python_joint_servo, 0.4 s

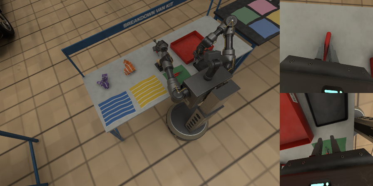R joints 128 31 -107 144 -66 21 113, 349 -201 131, 0 0 -100, -100 2 0, 26. L joints 92 -16 -133 21 -44 21 -45, 801 7 23, 51 -13 -85, -24 -97 0, 15. Torso joints 604. Base. Camera -282 697 1407, 43 -15 -89, -48 -87 -9
right.servo_j([2.230, 0.543, -1.872, 2.512, -1.149, 0.369, 1.978])
right.gripper.move(0.026)
left.servo_j([1.608, -0.287, -2.320, 0.373, -0.761, 0.366, -0.781])
left.gripper.move(0.015)
torso.move(0.604)
base.move(0.000, 0.000, 0.000)

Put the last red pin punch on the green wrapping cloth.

right.servo_j([2.230, 0.543, -1.872, 2.514, -1.148, 0.369, 1.980])
left.servo_j([1.750, -0.156, -2.130, 0.698, -0.863, 0.186, -0.765])
left.gripper.move(0.000)
